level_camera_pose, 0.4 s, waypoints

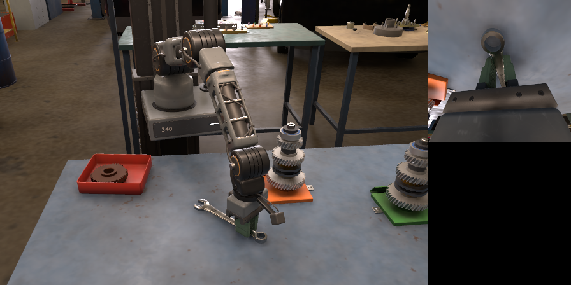R 79 623 723, 0 100 1, -68 1 -74, 18. Base. Camera 636, 0 47 88, 100 0 0
R520656431500600501432501426018 B500500500

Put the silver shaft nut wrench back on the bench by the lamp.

R520656431500600500432500426042
